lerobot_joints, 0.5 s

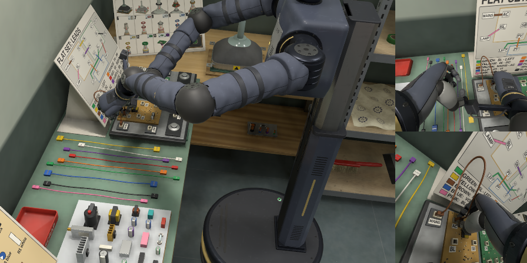R joints 64 9 -96 71 25 -79 92, 611 -42 826, 3 -16 -99, 95 -29 8, 0, tips 11 37 124, 16 53 125, 7 45 63, -10 43 56, -22 41 51. L joints 90 40 -110 93 -108 41 -90, 597 107 955, -15 -52 -84, -93 -21 29, 10, tips 17 -29 107, 18 -65 108, 6 -43 74, -10 -40 66, -22 -39 60. Torso joints 756. Base. Camera 308 1279 1899, 1 -76 -65, -99 -8 7
{"right_j1.pos": 64.2, "right_j2.pos": 9.1, "right_j3.pos": -96.0, "right_j4.pos": 70.6, "right_j5.pos": 25.3, "right_j6.pos": -79.1, "right_j7.pos": 91.7, "right_grip.pos": 0, "right_thumb_x.pos": 11.4, "right_thumb_y.pos": 36.7, "right_thumb_z.pos": 123.6, "right_index_x.pos": 16.5, "right_index_y.pos": 52.6, "right_index_z.pos": 125.2, "right_middle_x.pos": 6.5, "right_middle_y.pos": 44.9, "right_middle_z.pos": 62.6, "right_ring_x.pos": -10.3, "right_ring_y.pos": 42.5, "right_ring_z.pos": 56.0, "right_little_x.pos": -21.7, "right_little_y.pos": 41.4, "right_little_z.pos": 50.9, "left_j1.pos": 89.9, "left_j2.pos": 39.9, "left_j3.pos": -109.9, "left_j4.pos": 93.5, "left_j5.pos": -108.1, "left_j6.pos": 40.8, "left_j7.pos": -90.4, "left_grip.pos": 11, "left_thumb_x.pos": 17.4, "left_thumb_y.pos": -28.9, "left_thumb_z.pos": 106.6, "left_index_x.pos": 17.8, "left_index_y.pos": -65.0, "left_index_z.pos": 107.7, "left_middle_x.pos": 6.5, "left_middle_y.pos": -43.1, "left_middle_z.pos": 74.4, "left_ring_x.pos": -9.8, "left_ring_y.pos": -40.2, "left_ring_z.pos": 66.1, "left_little_x.pos": -21.6, "left_little_y.pos": -39.0, "left_little_z.pos": 59.9, "t1.pos": 755.7, "forward.pos": 0.0, "left.pos": 0.0, "turn_left.pos": 0.0}

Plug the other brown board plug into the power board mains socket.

{"right_j1.pos": 63.4, "right_j2.pos": 8.4, "right_j3.pos": -96.1, "right_j4.pos": 69.0, "right_j5.pos": 24.9, "right_j6.pos": -78.4, "right_j7.pos": 92.2, "right_grip.pos": 1, "right_thumb_x.pos": 17.6, "right_thumb_y.pos": 57.5, "right_thumb_z.pos": 115.9, "right_index_x.pos": 20.5, "right_index_y.pos": 32.2, "right_index_z.pos": 116.1, "right_middle_x.pos": 6.5, "right_middle_y.pos": 44.9, "right_middle_z.pos": 62.5, "right_ring_x.pos": -10.5, "right_ring_y.pos": 42.8, "right_ring_z.pos": 55.9, "right_little_x.pos": -21.2, "right_little_y.pos": 41.0, "right_little_z.pos": 50.9, "left_j1.pos": 89.9, "left_j2.pos": 39.7, "left_j3.pos": -109.9, "left_j4.pos": 93.2, "left_j5.pos": -107.8, "left_j6.pos": 40.9, "left_j7.pos": -90.7, "left_grip.pos": 11, "left_thumb_x.pos": 18.0, "left_thumb_y.pos": -28.4, "left_thumb_z.pos": 106.7, "left_index_x.pos": 17.7, "left_index_y.pos": -65.1, "left_index_z.pos": 107.7, "left_middle_x.pos": 6.4, "left_middle_y.pos": -43.9, "left_middle_z.pos": 74.0, "left_ring_x.pos": -9.9, "left_ring_y.pos": -40.2, "left_ring_z.pos": 65.6, "left_little_x.pos": -21.4, "left_little_y.pos": -39.1, "left_little_z.pos": 60.0, "t1.pos": 755.4, "forward.pos": 0.0, "left.pos": 0.0, "turn_left.pos": 0.0}
